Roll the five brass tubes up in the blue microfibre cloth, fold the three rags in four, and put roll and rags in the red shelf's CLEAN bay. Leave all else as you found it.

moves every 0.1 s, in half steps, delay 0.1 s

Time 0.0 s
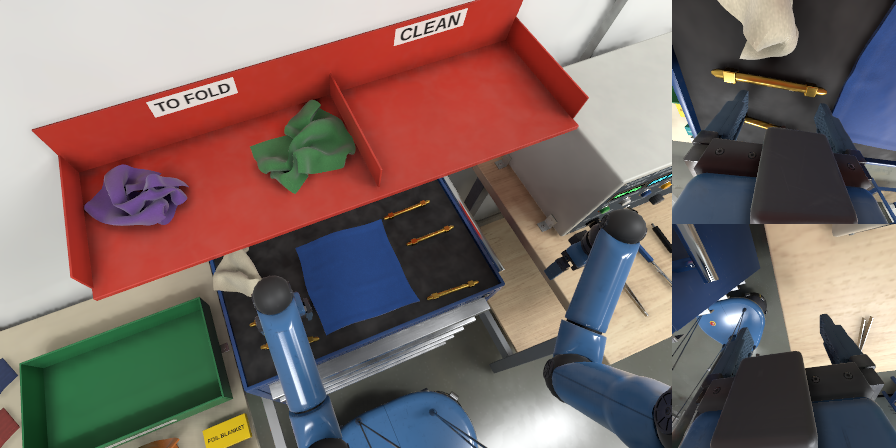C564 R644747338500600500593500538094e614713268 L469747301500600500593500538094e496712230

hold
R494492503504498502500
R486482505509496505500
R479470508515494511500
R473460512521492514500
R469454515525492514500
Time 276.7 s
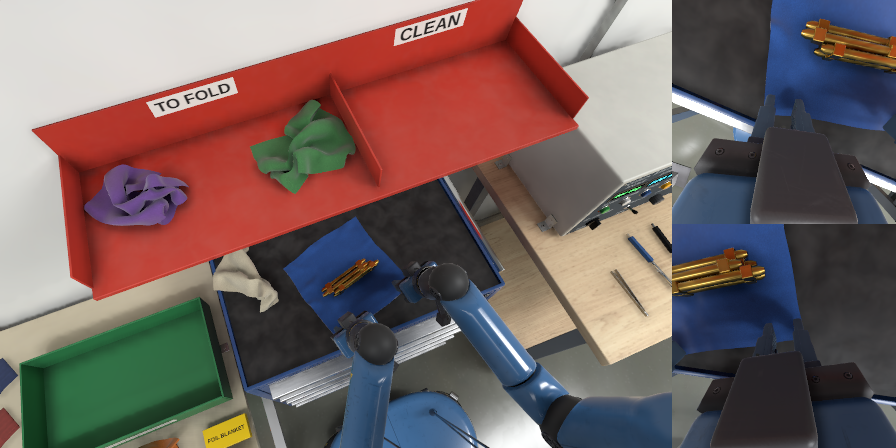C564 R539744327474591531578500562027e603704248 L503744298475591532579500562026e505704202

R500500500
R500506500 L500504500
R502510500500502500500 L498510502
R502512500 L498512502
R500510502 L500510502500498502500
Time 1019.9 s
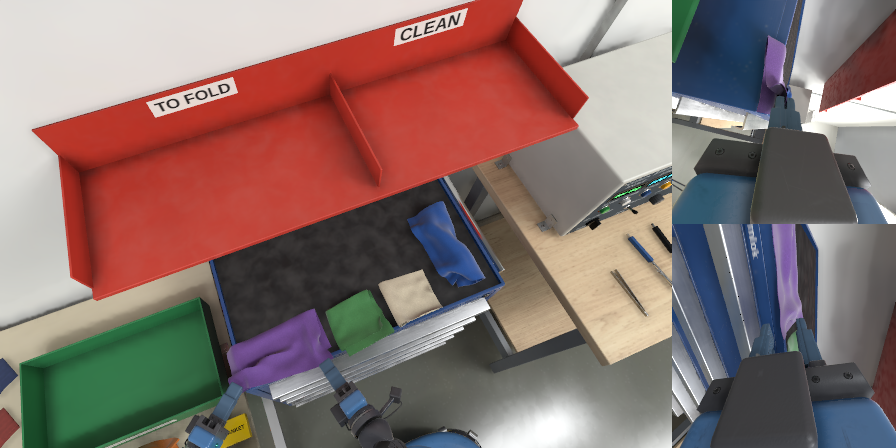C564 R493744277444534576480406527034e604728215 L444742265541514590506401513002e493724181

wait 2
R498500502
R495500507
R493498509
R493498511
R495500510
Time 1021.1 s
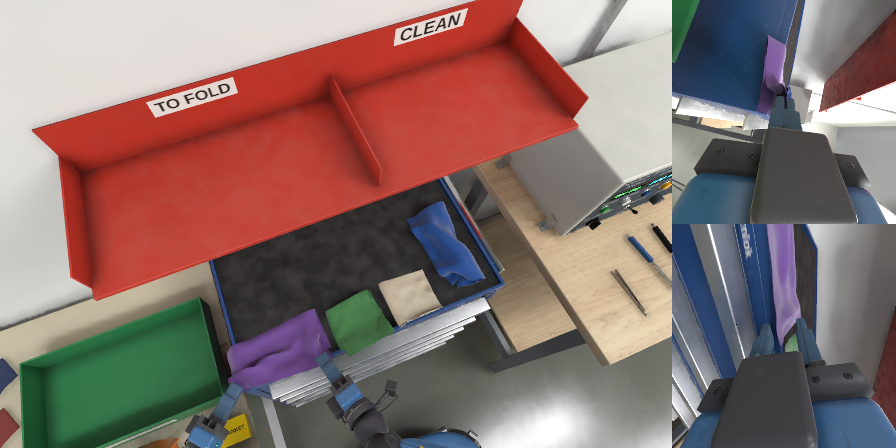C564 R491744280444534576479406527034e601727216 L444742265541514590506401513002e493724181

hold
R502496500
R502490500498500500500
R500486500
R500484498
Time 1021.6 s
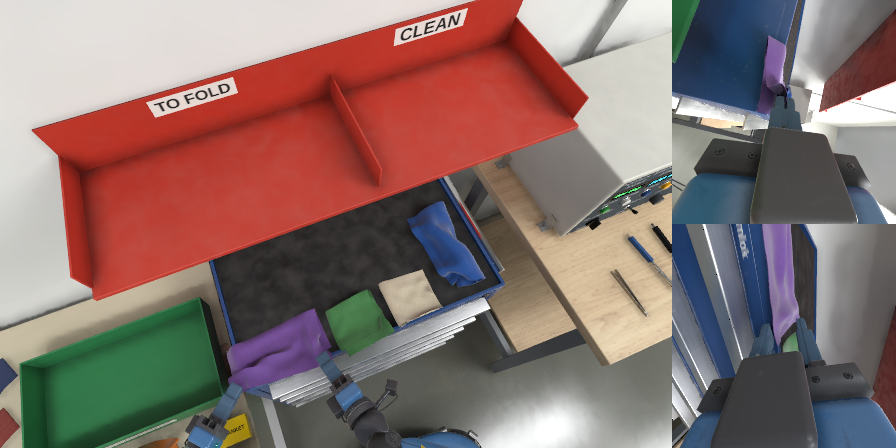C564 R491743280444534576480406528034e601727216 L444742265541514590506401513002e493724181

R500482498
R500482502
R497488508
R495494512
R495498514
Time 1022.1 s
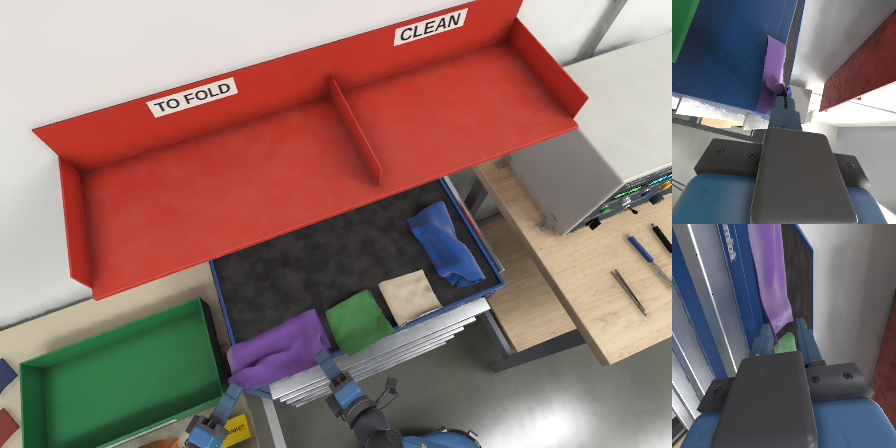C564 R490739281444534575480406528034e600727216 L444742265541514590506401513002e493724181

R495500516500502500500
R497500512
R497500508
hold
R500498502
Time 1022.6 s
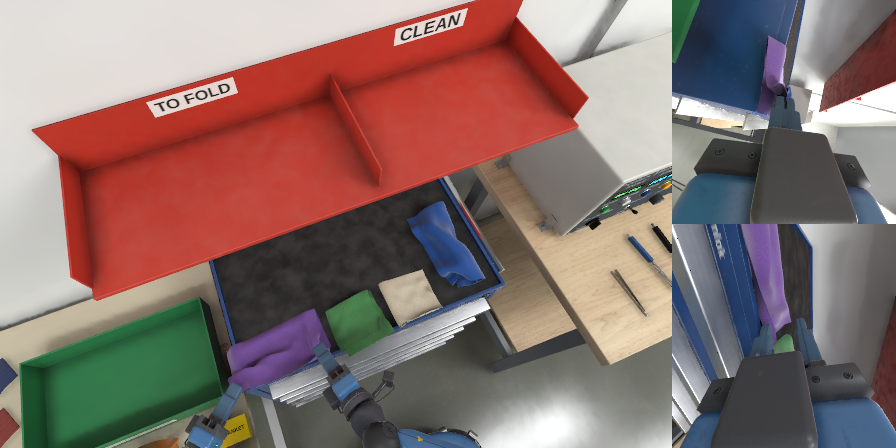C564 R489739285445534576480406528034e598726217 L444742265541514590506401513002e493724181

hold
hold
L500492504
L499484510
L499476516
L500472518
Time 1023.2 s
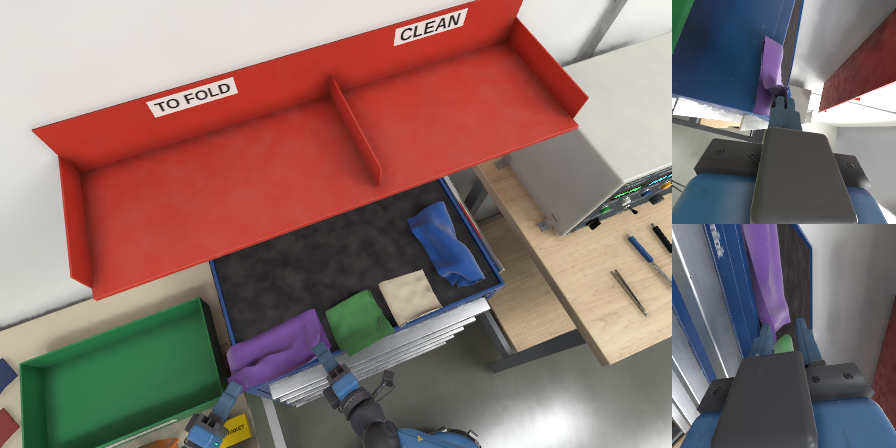C564 R489739285445534576480406528034e598726217 L444740266541514590506401513002e493724182

L498470520502502500500
L498470520
L496474522
L496476526
L497478528
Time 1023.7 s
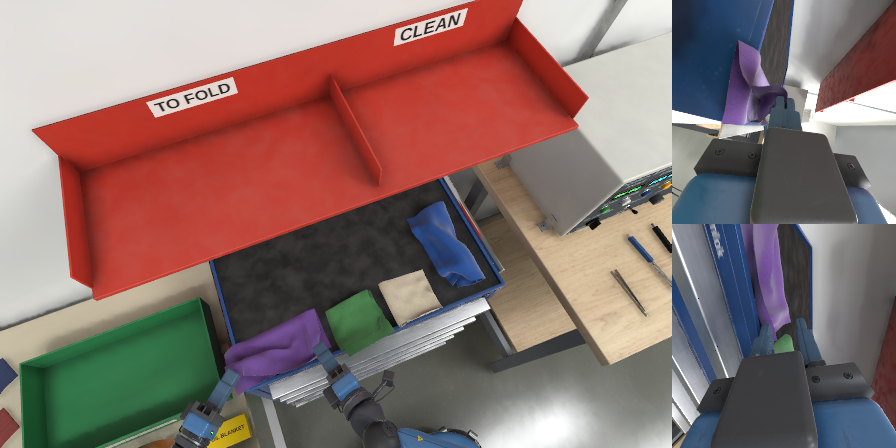C564 R489739285445534576480406528034e598726217 L443733272542513590506401512002e490723184

L495478529
L495480529
L493484529
L491488529
L491494531
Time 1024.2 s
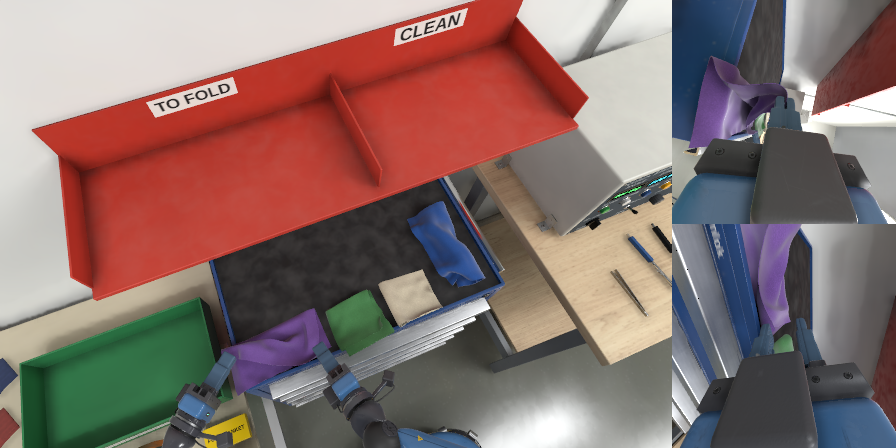C564 R489739285445534576480406528034e598726217 L441727280542513590506401512002e487721189

L492496527
L494498519
L497498510
hold
hold
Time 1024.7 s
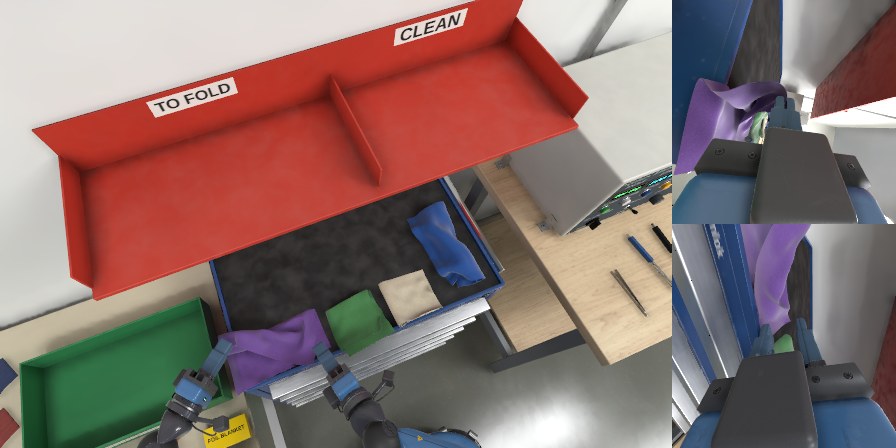C564 R489739285445534576480406528034e598726217 L439726287542513590506401512002e483719192

hold
hold
R502500496 L503502492
R503498494 L507504483
R507496489 L510506477
R509496487 L511506471498500500500
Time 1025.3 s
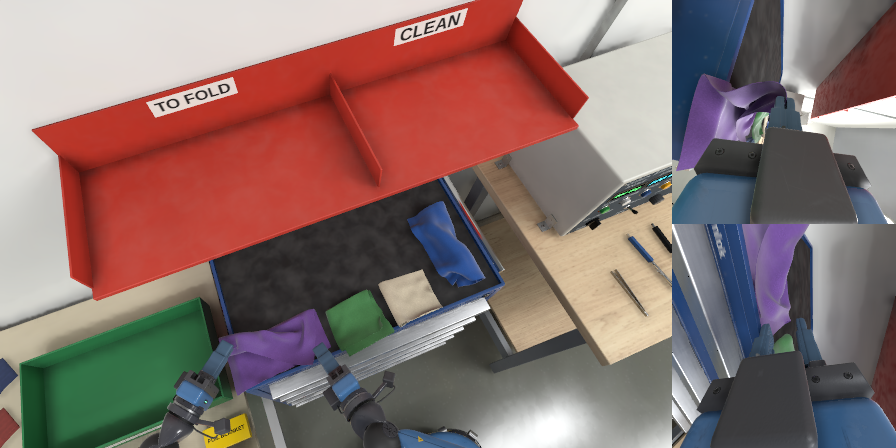C564 R489739284445534576480406528034e598727217 L440727285542513590506401512002e484720191

R509498487 L513510467
R507498489 L511512469
R505498491 L510516473
R505496491 L508520473
R507496491 L508522473
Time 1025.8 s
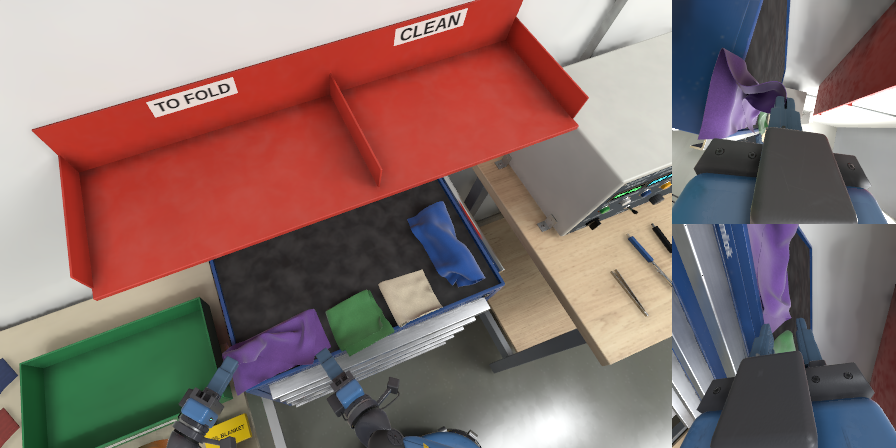C564 R491738281445534576480406528034e601727216 L443730277542514590506401513002e489722186

R507496491 L508520473
R507496493 L506522473
R507496493 L506524475
R505494491 L504526480
R503492494 L502528480
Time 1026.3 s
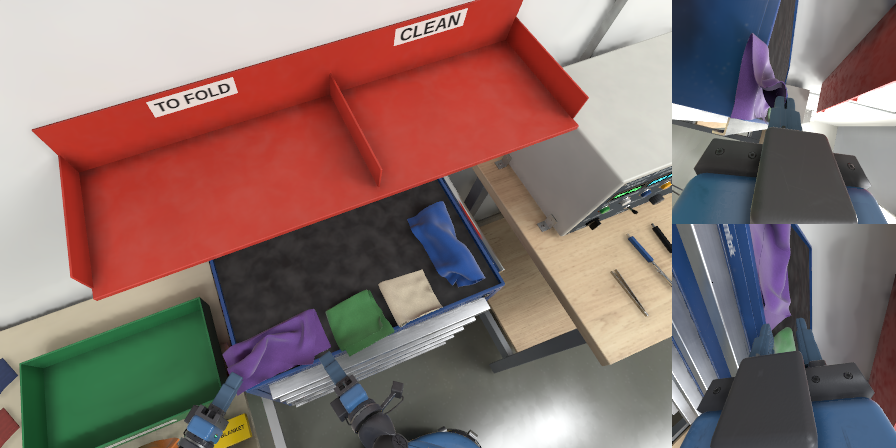C564 R493737279445534576480406528034e603728215 L445736269542514590506401513002e493724183

R504494496 L502522482
L503516488
R502498498 L501508494
L500502498
hold
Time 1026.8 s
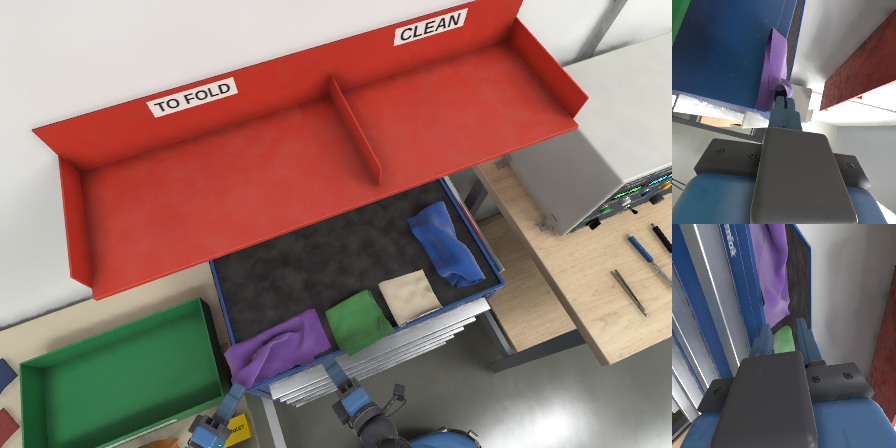C564 R494736278445534576480406528034e604728215 L446742265542514590506401513002e494725181

L500500500500498500500
hold
L500498500
L500498500
hold
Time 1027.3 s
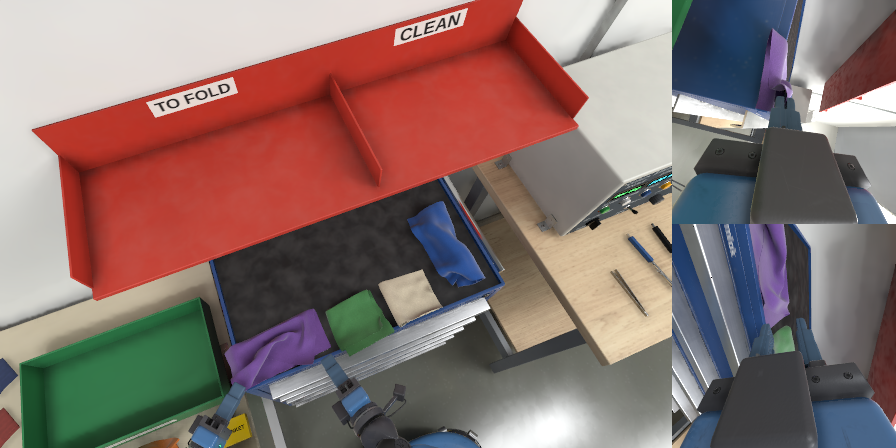C564 R494736278445534576480406528034e604728215 L446742265541514590506401513002e494725181

R496500500498500502493
R486500503496500502500
R477500508494498505500
R469502509493498507500
R465506509493500507493
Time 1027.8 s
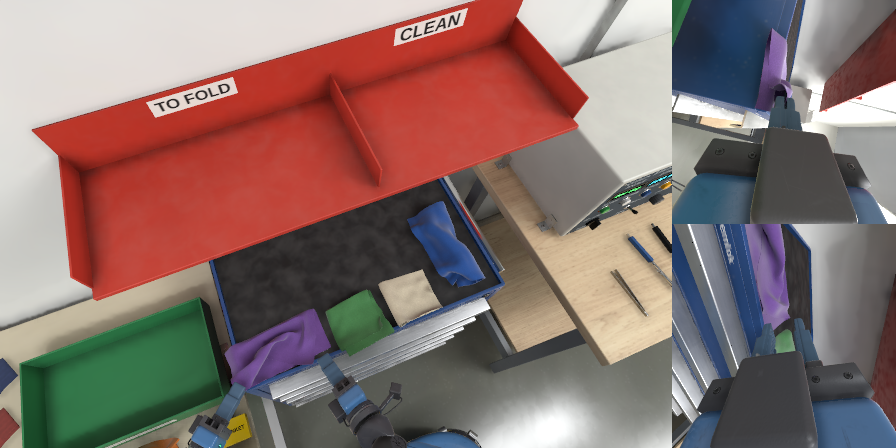C564 R491736278444535575482406530027e601727215 L446742265541514590506401513002e494725181

R467510509494500505500
R469514509496498504493
R472522506
R478522506500500500495
R484518503
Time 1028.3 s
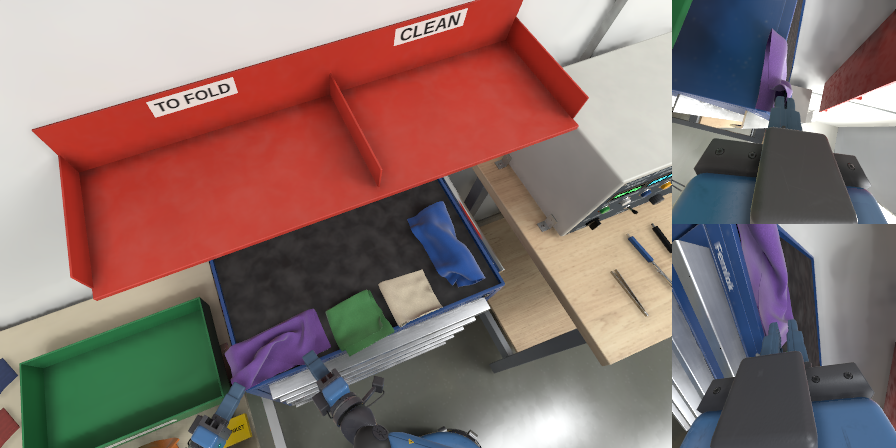C564 R482740281442536573486407534013e594725218 L445742265541514590506401513002e494725181

R488510503500500500497
R496504500
hold
hold
hold
R500502500
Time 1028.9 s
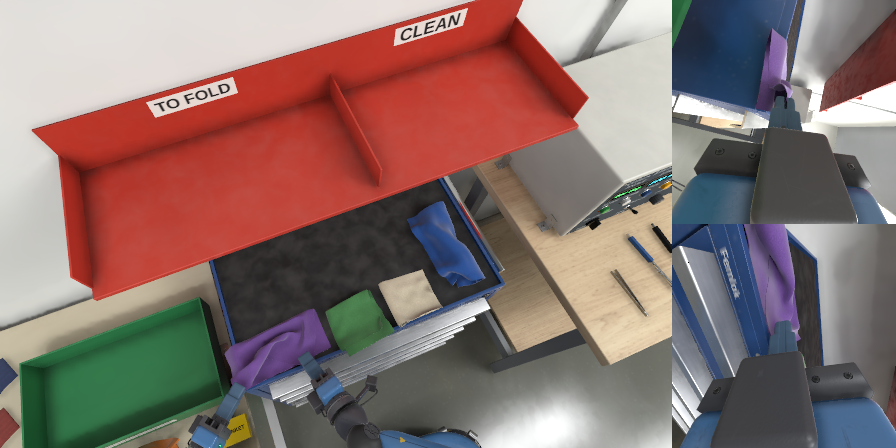C564 R480743282442536573486407534000e591724218 L446742265541514590506401513002e494725181

R500506500
R500506500
R500506500
R500506500
R500504500
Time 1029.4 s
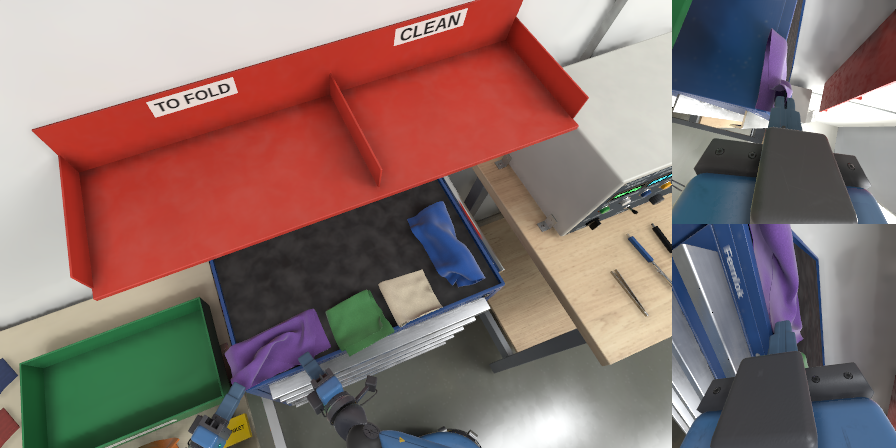C564 R480744282442536573486407534000e591724218 L445742265541514590506401513002e494725181

R500502500
R502504500
R502506500
R500508500
R500500500
hold
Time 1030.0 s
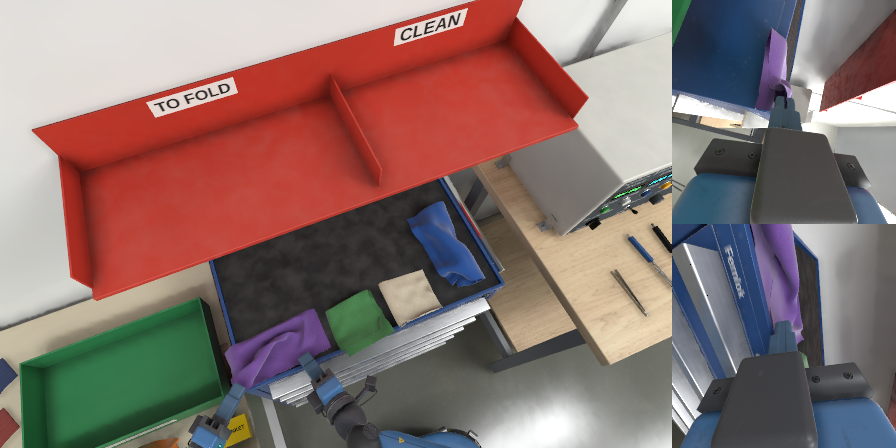C564 R479745282442535573486407534000e591724218 L446742265541514590506401513002e494725181

hold
hold
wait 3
R502502500
R510502503
R518502504
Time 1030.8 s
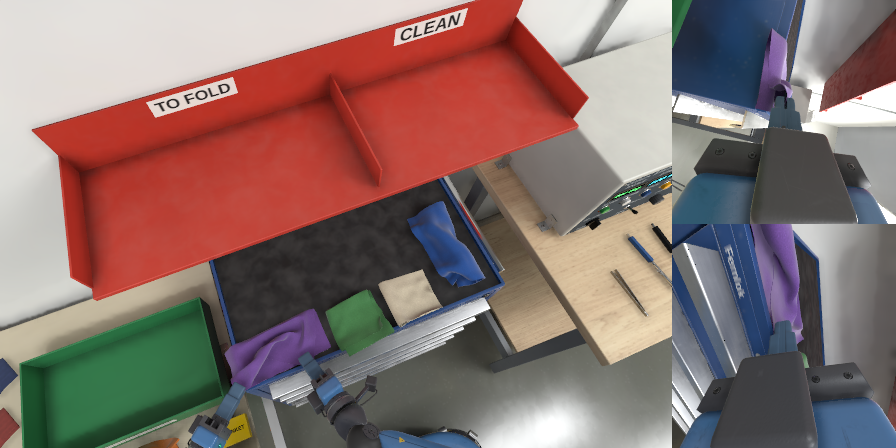C564 R480745282442536573486407534000e591724218 L445742265541514590506401513002e494725181

R522500504
R524500504
R524500504
R522500504
R522498504
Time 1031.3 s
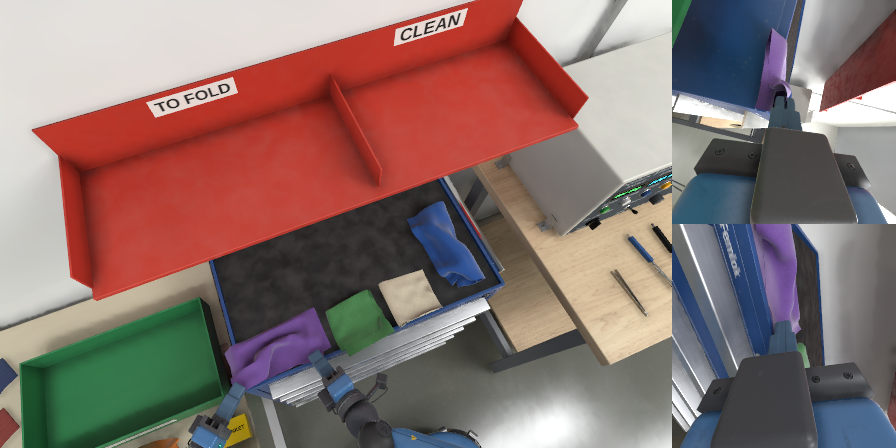C564 R486744283442536573486407534000e596726218 L446742265541514590506401513002e494725181

R522498502
R518498500
R516498499
R512498497
R508498495
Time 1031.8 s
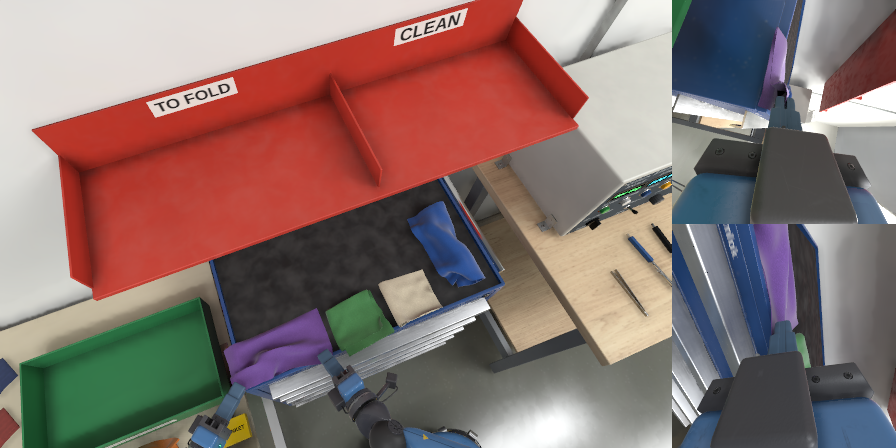C564 R491744283442536573486407534000e601727217 L446742265541514590506401513002e494725181

R505498491
R505500491
hold
hold
R500500500
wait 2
R502490498498500500500
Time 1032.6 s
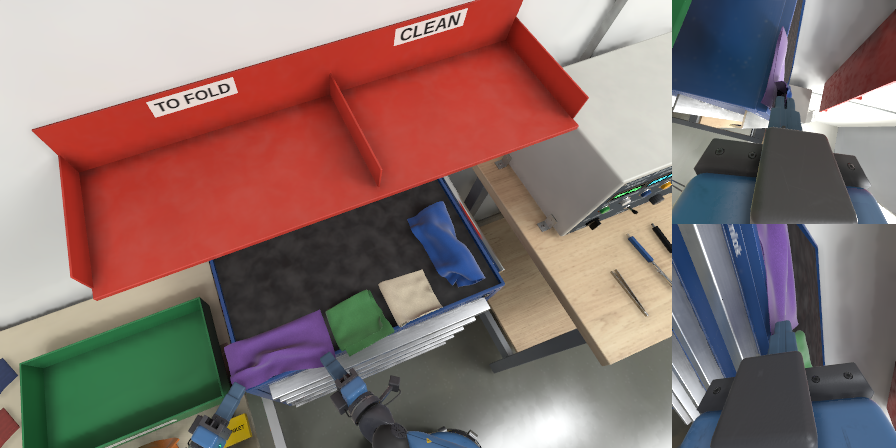C564 R492744282442536573486407534000e603728216 L446742265541514590506401513002e494725181

R502482496
R500486496
R500494498
hold
hold
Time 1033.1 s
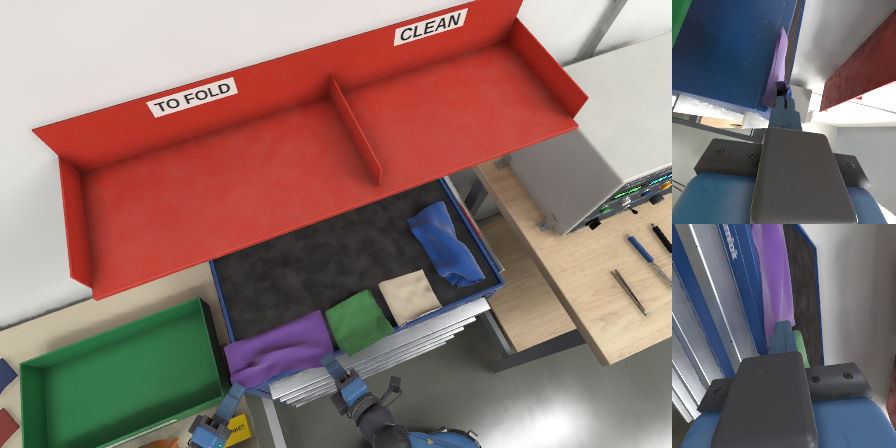C564 R492741281442536573486407535000e603728216 L446742265541514590506401513002e494725181

R505496493500502500536
R511492487
R516488480
R518488476
R516498478
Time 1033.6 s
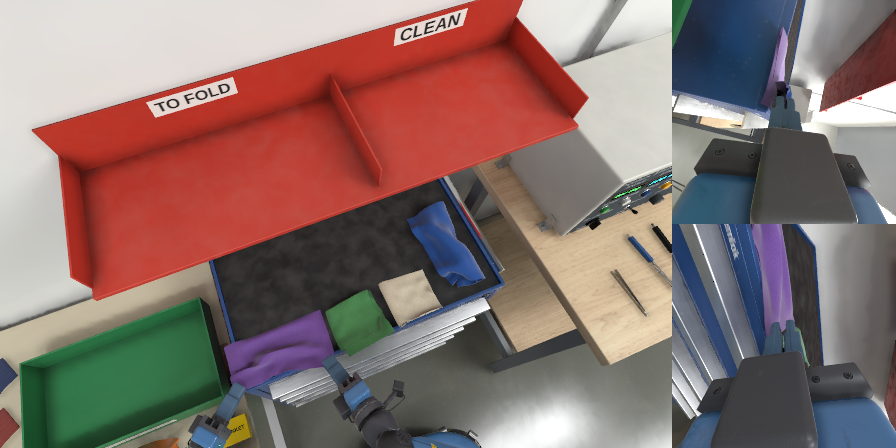C564 R494740278442537573486407535015e605728215 L445742265541514590506401513002e494725181

R513508483
R509520487
R503528494
R495526507
R487520515
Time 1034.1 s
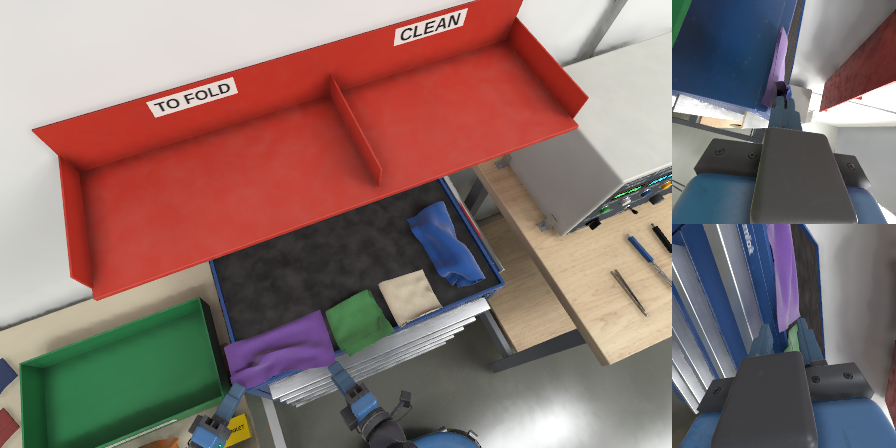C564 R497743274443537573486407535036e609729213 L446742265541514590506401513002e494725181

R484514522
R482510524
R484504522
R487500517
hold
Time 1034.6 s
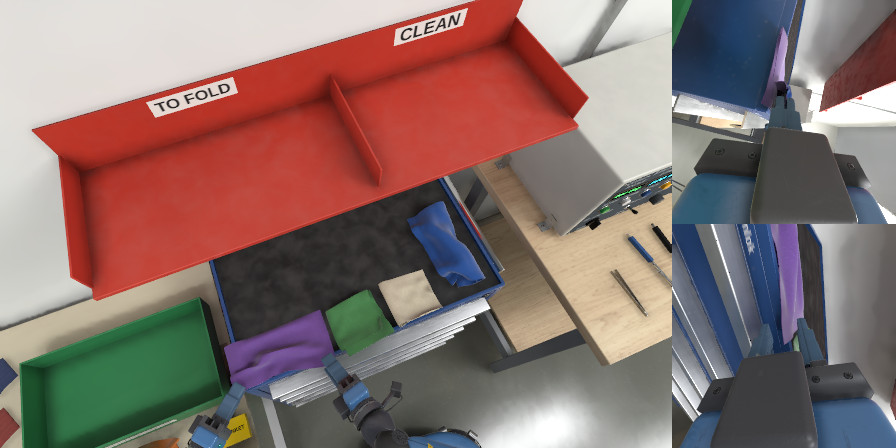C564 R493747280442536573486407535036e604728215 L445742265541514590506401513002e494725181

R498498502
hold
hold
R500496500
R500492500
R500488500502500500500
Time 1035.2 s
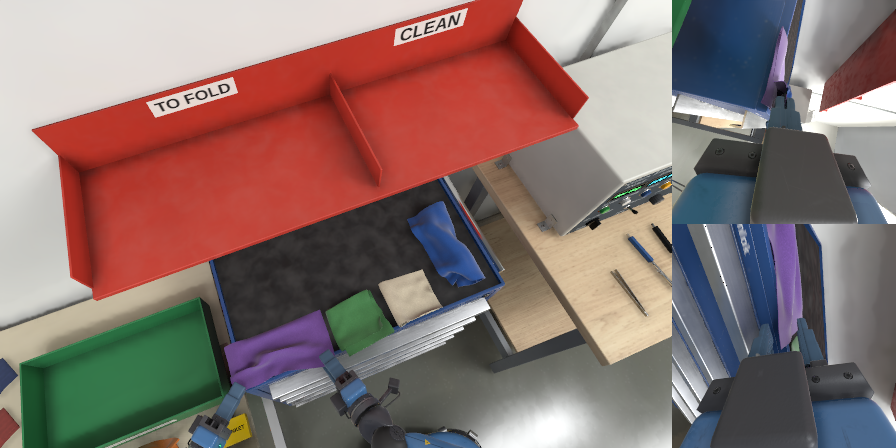C564 R492746281442536573486407535036e603728216 L446742265541514590506401513002e494725181

R500484498
R500484498
R500484500
R500488500
R500490500
